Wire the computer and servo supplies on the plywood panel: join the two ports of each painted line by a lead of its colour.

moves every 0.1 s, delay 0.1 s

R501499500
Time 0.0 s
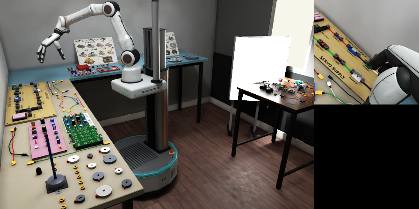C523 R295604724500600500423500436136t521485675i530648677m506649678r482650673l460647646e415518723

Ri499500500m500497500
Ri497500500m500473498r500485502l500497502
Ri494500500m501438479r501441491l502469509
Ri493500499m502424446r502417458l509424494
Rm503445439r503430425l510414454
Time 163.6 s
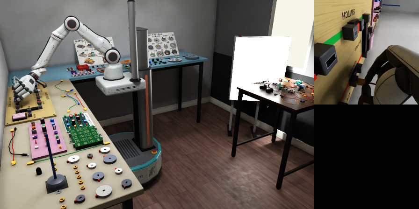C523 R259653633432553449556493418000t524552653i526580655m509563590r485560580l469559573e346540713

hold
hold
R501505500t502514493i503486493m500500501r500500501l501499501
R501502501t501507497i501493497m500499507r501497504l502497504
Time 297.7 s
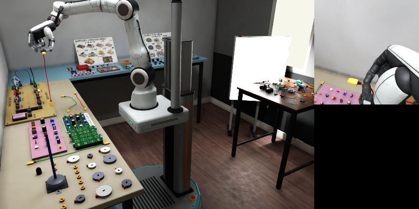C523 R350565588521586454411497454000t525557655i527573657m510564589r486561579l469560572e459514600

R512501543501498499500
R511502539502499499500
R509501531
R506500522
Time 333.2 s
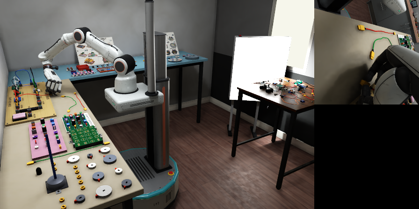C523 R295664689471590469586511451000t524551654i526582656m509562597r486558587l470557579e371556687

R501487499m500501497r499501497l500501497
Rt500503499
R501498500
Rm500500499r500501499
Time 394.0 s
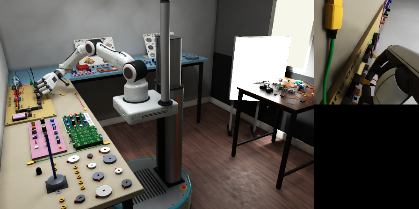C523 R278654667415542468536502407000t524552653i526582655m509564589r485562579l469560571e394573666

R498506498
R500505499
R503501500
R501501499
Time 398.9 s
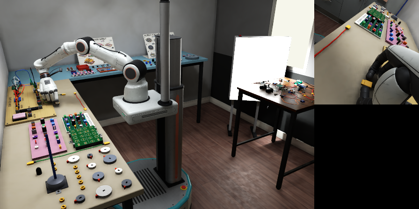C523 R322667650511599502545497411009t526546653i525588656m509564588r486562579l467560572e386567646

R495498496504498494500
R493498494506498493500t500501500
R493498494506498493500t499501500m500499503r500499502l501499502
R493498495506499493500m500499508l501499504
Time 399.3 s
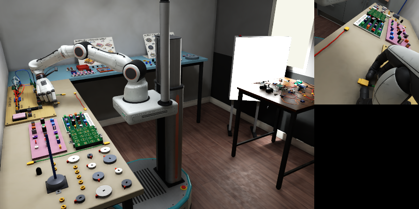C523 R319667649521597510547499412009t526545654i525588656m509563589r485561579l468559572e381577642

R494498495506499494500t499500500m500499508r500497508l501498506
R497498497504499496500t499500501m500500509r500498505l502497508
Ri500501501m499500508r500498509l501499505
Rm499500503r500499507
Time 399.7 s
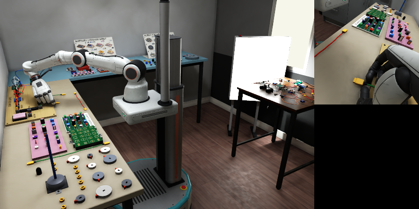C523 R317666648527595515548501412009t525545655i525588657m509562602r486558589l469557581e379586640

Rt499500500m500500503r500498504l501500502
Rt499503500i500497500m500500504r500500503l501499504
Rt499505500i500494500r500500502
Rm500500502l501499502
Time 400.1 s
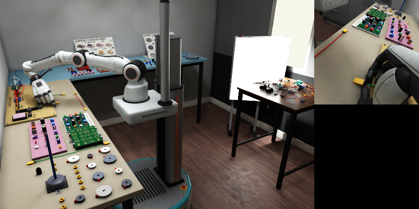C523 R317666648526595515548501412004t525548655i525585657m509562605r486557594l469556584e379586640

Rt500504500i501494500
Ri501494500
Rt500503500i501494500
Rt499503499i500494499
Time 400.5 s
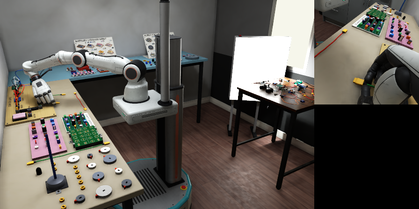C523 R317666648526595515548501412000t525551655i526579658m509562605r486557594l470555584e379586640

Rt499500499i500498499
Rt500506496i501493495m500500498r500500498l500500498
Rt502513493i503487491m500499495r500500496l501500496
Rt502518492i504483490r500500496
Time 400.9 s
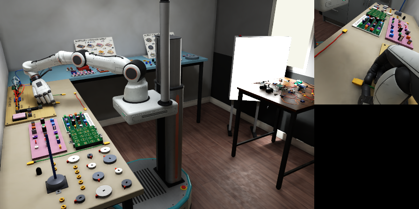C523 R317666648526595515548501412000t525554653i527575655m509562603r486557592l470555582e379586640

Rt501512494i502488494m500500495r500500496l501501496
Rt501509497i502492497m500500495r500500496l501501496
Rt500506498i501494498r500501496
Rt500507497m500500496r500501496l500501497
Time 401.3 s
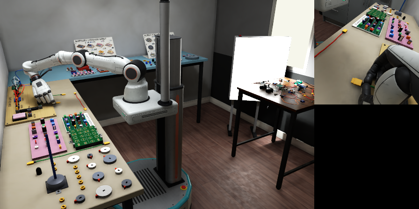C523 R317666648526595515548501412000t525554654i527574656m509561597r486557587l470556578e379586640

R502497500i501493497m500500496r500501496l500501497
R503493500m500500496r500501496l500501497
R504489501m500501496r500501496l500501497
R504487501
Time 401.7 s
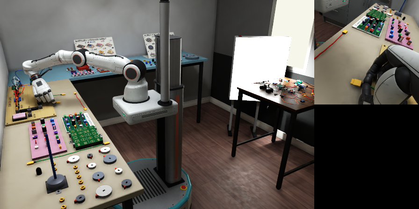C523 R318664648526595515548501412000t524555654i527573656m509562592r486558582l469558574e379583640

R503492501t501507498m500502498r499502498l500501498
R502496500t500504499i500497499m500501500l500501500
Rt500503499m500500503r499501502l501500502
Rm500499505r500500504l501499504
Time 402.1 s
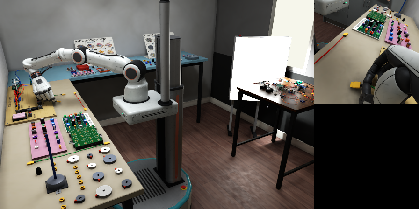C523 R318662648526595515548501412000t524556654i527573657m509563591r486559581l469559573e380581640

R502497499t501503499m500499505r500500504l501498504
R502488500499500501500r500500503
R501477501498501503500m499500502l501499502
R498468503495502508500
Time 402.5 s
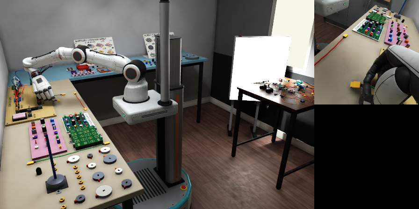C523 R318655649523596513547500412000t524556654i527573657m509562596r486559585l470557577e381577641

R494466505492503511500m500500502r500499501
R490471509491504513500r500499501l500500501
R487480511491504515500m500500502r500499502
R485486511491504515500m500500502l501500502
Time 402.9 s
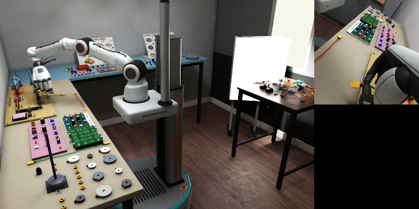C523 R313646651506600500543498410000t524556654i527573657m509562597r486558587l469557578e386566646

R484487512491505515500r500500501l501500501
R484489513491505516500
R483490512491505517500
R483491512492504517500
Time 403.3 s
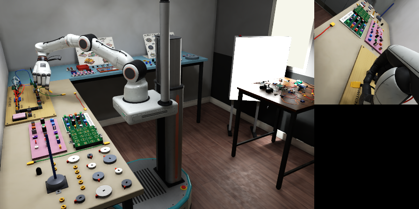C523 R303641656483598487537494407000t524556654i527573657m509561598r486558588l470557579e391562652

R483493511492504516500m499501501l500500501
R483494511492505516500r500500501
R482494512493505516500
R482494512493505517500m500500501
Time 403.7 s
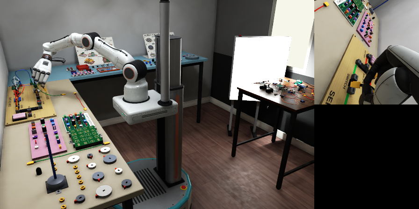C523 R293637661457587476532490406000t524556654i527573657m509562599r486558589l469557580e394562657

R482497511493505517500
R482499512493506517500
R482502512493506516500
R485511510494505514500
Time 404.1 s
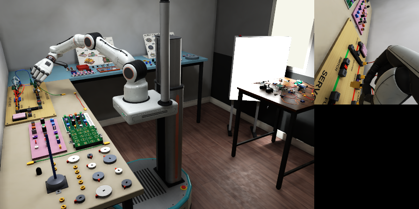C523 R284637665438573472528487405000t524556654i527573657m509561599r486558589l469557580e395563662

R489521506496503511500t501504498i501496498
R494522503498502506500
R499517500499501503500t501505498i501495497m500501500r500500499l501500499
R501508499t500504498i500496498
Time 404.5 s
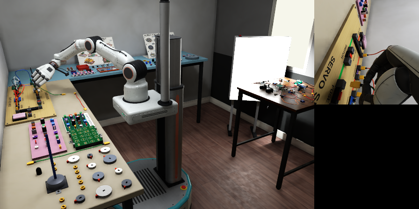C523 R280645667430565471527485405000t524556654i527573657m509562599r486558589l469557580e394569664

Rl501500500
hold
Rt501504498i501496498l500500499
R502499500m500500498r500501498
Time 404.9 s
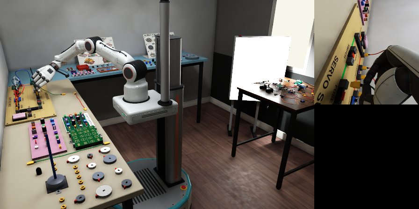C523 R280646667429565471526486405000t524556654i527573657m509562599r486558588l470557579e394569664

R502501501500496502500t501505498i501495497m500500497r500501497l500501498
R503503501499493503500t501504499i501496498
R502505501499495502500m500500499r499500499l501500499
R501503500m500500501r500500501l501499500
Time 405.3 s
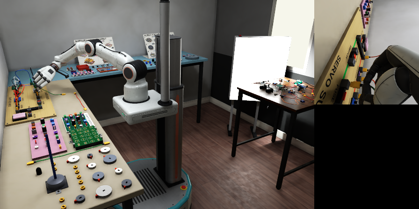C523 R280648667430562465533486407000t525556655i527573657m509562596r486559585l470557578e393575666

R501502499
R501503499t500504498
hold
hold
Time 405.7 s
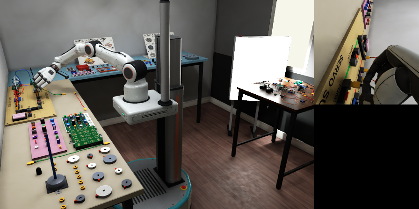C523 R280648667430562465533486407000t524556655i527573657m509562597r486559586l470557578e393576666

hold
R501501500m500500501l500500501
R501502500r499500501
R502503500m500500501
R501503499m500500501r500499501l501500501
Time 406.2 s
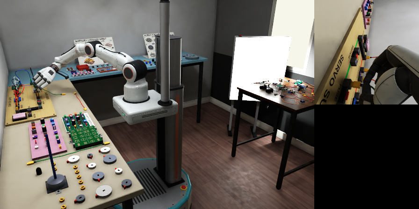C523 R280649667430562466533486407000t524556655i527573657m509562598r486559587l469557579e393576666

R501503499m500500502
Rr500500501l501500501
hold
hold
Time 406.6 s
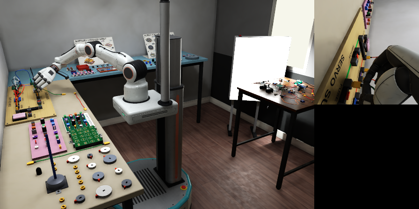C523 R280649667430562466533486407000t524556655i527573657m509562600r486558588l470557580e393576666

hold
hold
hold
hold
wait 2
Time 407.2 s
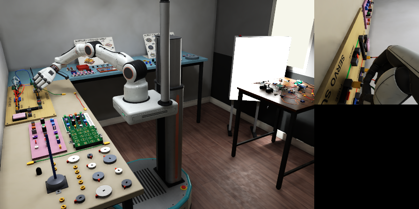C523 R280649667430562466533486407000t524556655i527573657m509562600r486558588l470557580e393576666

hold
hold
hold
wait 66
R502501500
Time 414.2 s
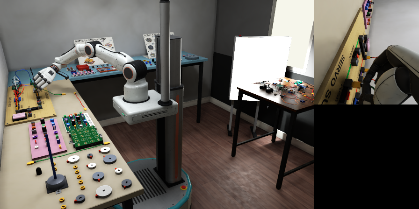C523 R280649667430562466533486407000t524556655i527573657m509562600r486558588l470557580e393576666

R503502500
R501502499
R499502498
R500502498
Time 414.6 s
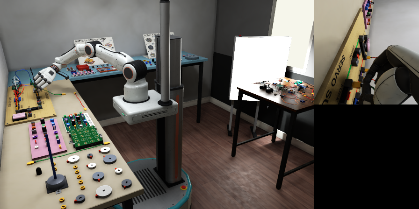C523 R280649667430562466533486407000t524556655i527573657m509562600r486558588l470557580e393577666

R503502500
R502501500
R499501499
R499501498
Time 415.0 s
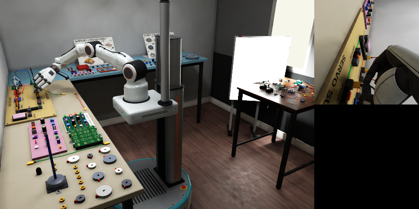C523 R280650667430562466533486407000t524556655i527573657m509562600r486558588l470557580e392577666

R502501499
hold
hold
hold
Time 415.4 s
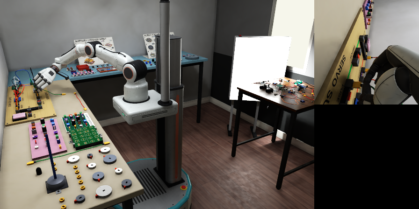C523 R280650667430562466533486407000t524556655i527573657m509562600r486558588l470557580e393577666

R501501499
R501502499
hold
hold
R501501499t500503498i500496498r500500501
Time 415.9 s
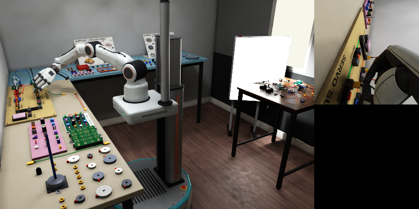C523 R280650667430562466533486407000t524556654i527573657m509562600r486558589l470556581e393577666

R502500499t500500499i499501499m500500502r500499502l500499502
Rt500495500i498508500m500500503r500500503
Rt500492501i498512500m499499505r500500503l500499503
Rt501493500m499500503r500500503
R501498500t500496500m500500502l501500502
Ri500502500r500499502
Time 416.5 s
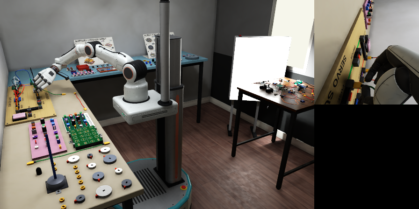C523 R280650667430562466533486407004t525548654i525585657m509562605r486558593l470555584e393577666

Rm500500501
R502498500t500499500i500502500
R507493502500500499500t500494500i499506500
R512488505501500497500
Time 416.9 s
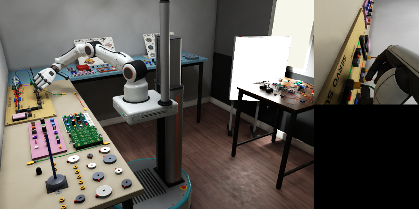C523 R281649668430563465533485407007t524546655i525588657m509562606r486557594l470555584e393575666

R517482508502501494500
R519480508503502490500
R520478509503502488500
R520478508504502487500
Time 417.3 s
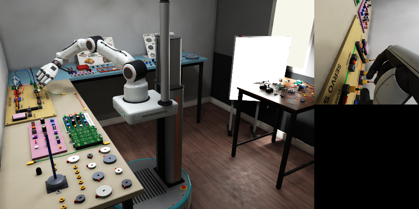C523 R290641673440574471528485405014t524542655i525591657m509562606r486557594l470555584e397566666

R520479509503502490500
R518482508502501493500
R512490505
R505495501
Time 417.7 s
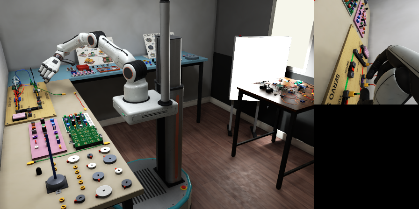C523 R296635676446580474525486404014t524542655i525591657m509562606r486557594l470555584e400560665

hold
hold
B500495500
B500483500
R500500501 B500468500
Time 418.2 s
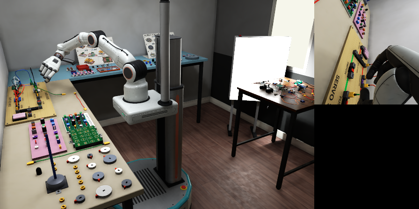C523 R296635678446580474525486404014t524542655i525591657m509562606r486557594l470555584e399560668

B501455500
B501449501
B500451501
B500460500
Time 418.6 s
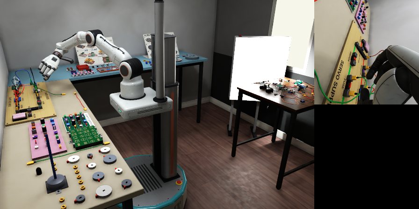C523 R285636697446580474525485404014t524542655i525591657m509562606r486557594l470555584e389560686

B500473500
hold
hold
hold
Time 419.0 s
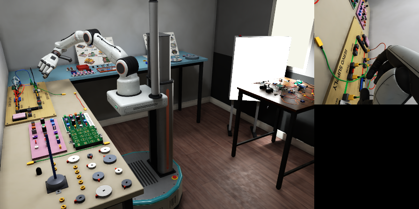C523 R282636703446580473526485404014t524542655i525591657m509562606r486557594l470555584e385560692

hold
hold
hold
hold
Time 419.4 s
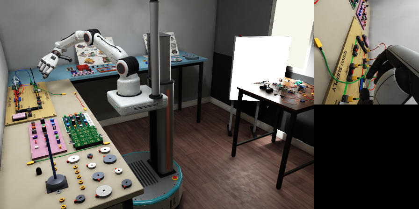C523 R282636702446580474525486404014t524542655i525591657m509562606r486557594l470555584e385560692

R502499499
R508501497500500499500
R516503495500500496500
R523504493501500492500
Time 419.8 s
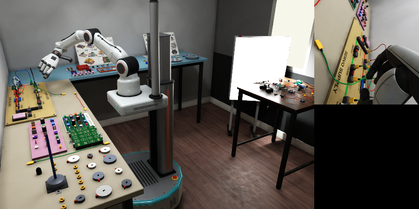C523 R285637701448581474525485404014t524542655i525591657m509562606r486557594l470555584e387558691

R525505492503500488500
R522505491504501486500
R518504492504502484500
R517503493505503483500
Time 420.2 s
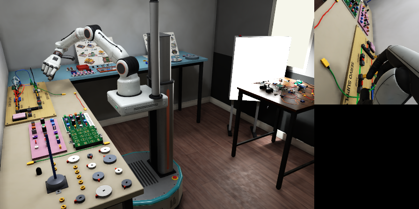C523 R296640699465591479520486403014t524542655i525591657m509562606r486557594l470555584e388553688

R515503493505503483500
R515504492505503483500
R514505493506503484500
R515506493506503485500
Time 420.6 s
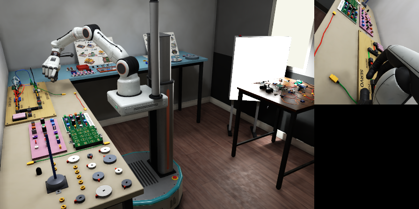C523 R303643696488599489512490401014t524542655i525591657m509562606r486557594l470555584e386552684

R515508493505503485500
R515515493505502485500
R513521495504502487500
R509522497503502491500
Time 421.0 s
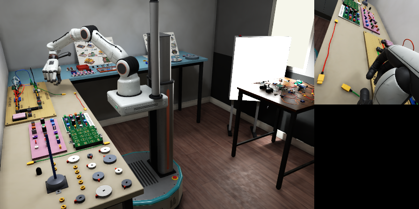C523 R311651694511599497506496400014t524542655i525591657m509562606r486557594l470555584e383555682

R505518498502501495500
R502510499
hold
hold
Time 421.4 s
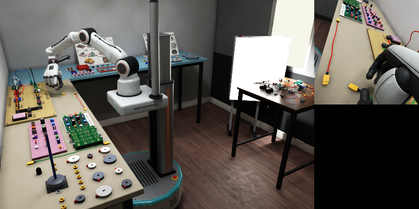C523 R312655694514599498505497400014t524542655i525591657m509562606r486557594l470555584e381557682

R502499499
hold
hold
R505506500
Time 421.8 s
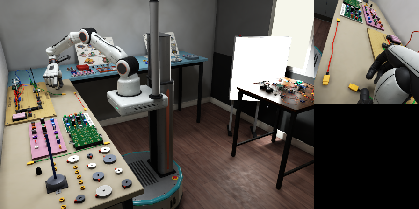C523 R312655694514599498505498400014t524542655i525591657m509562606r486557594l470555584e381557682

R509515499
R509520499499499501500
R507520499
R504517499
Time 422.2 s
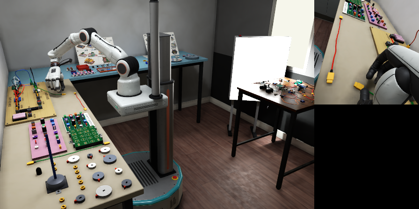C523 R315663694513599497506497400014t524542655i525591657m509562606r486557594l470555584e381558683

R502513499
R501506500
hold
hold
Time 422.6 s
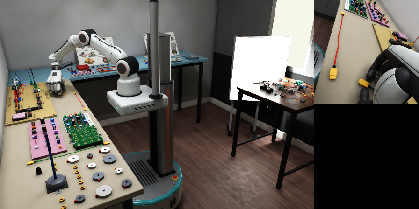C523 R315667694513599497506497400014t524542655i525591657m509562606r486557594l470555584e381560684

hold
Rt500505500i500497500
Rt500508500i500495500
Ri501495500
Rt500503500i501494500
Ri501494500
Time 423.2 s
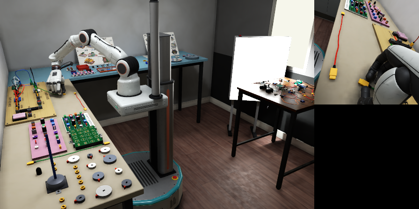C523 R315667694513599498506497400004t524549655i525586657m509562605r486557594l470555584e381560684

Rt500501500i500495500
Rt500502500i500494500
Rt500499500i500498499
Rt501502498i501497497m500500498r500501498l500500499
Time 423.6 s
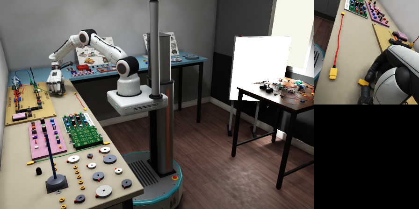C523 R315667694513599498506497400001t524549655i525582658m509562605r486557594l470555584e381559684

Rt501505497i501495496m500499495r500500496l501500496
R501499499t501506497i501495497r500500496
R501496499t500506498m500500495r500500496l501501496
R501492499i501494498m500500495r500500496l501501496
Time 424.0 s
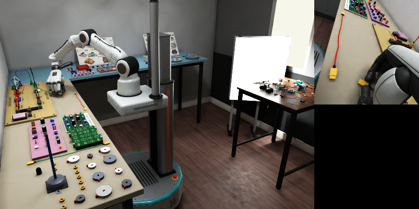C523 R315667694513599498506497400000t525549654i526581656m509561601r486557590l470555581e381559684

R501487500r500500496
R501486500t501507497m500500496r500501496l500501497
R501490500m500500496r499501496l500501497
hold
